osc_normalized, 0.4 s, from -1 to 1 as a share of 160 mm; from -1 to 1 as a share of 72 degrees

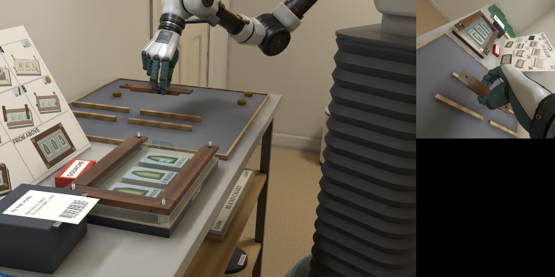R 542 -360 106, 4 -7 -100, 87 49 0, 25, tips 16 26 124, 24 66 125, 6 66 125, -10 43 56, -22 42 51. Base. Camera 1322 595 434, -66 -67 -35, -72 69 3

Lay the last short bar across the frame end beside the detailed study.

[0.302, 0.531, 0.002, 0.002, 0.002, 0.000, 0.79, 0.000, 0.000, 0.000, 0.000, 0.000, 0.000, 0.000, 0.000, 0.000, 0.000, 0.000, 0.000, 0.000, 0.000, 0.000, 0.000, 0.000, 0.000]
